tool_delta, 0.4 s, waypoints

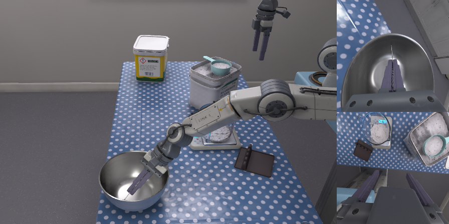R 369 483 1159, 0 100 0, -5 0 100, 80. L -102 766 687, -61 76 -22, -77 -50 39, 1. Camera 840, 1 56 83, 100 -2 0

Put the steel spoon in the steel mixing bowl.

R500500500 L494493525498500501499
